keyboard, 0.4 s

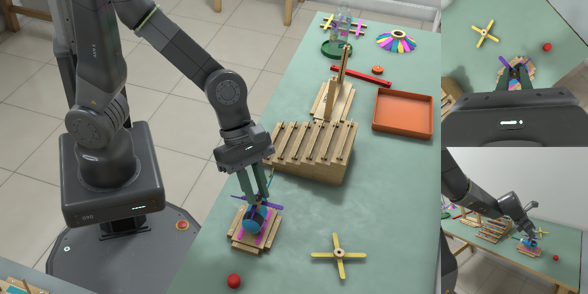R 72 773 689, 29 85 -44, -83 0 -55, 22. Camera 1685, 0 68 73, 100 0 0

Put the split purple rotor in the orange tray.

> r11 x5
